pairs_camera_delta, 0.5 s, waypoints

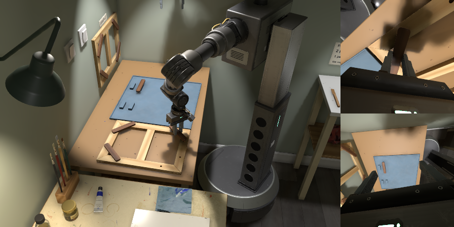R 10 -615 1930, -1 78 62, 100 2 -1, 110. L 38 89 1688, 0 78 62, -83 34 -43, 25. Base. Camera 1163, 1 -79 -62

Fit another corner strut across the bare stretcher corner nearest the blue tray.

R: position x=+0 y=+0 z=+0 | L: position x=+1 y=+4 z=+5 grip=-25 | base forward=+0 left=+0 turn_left=+0.0
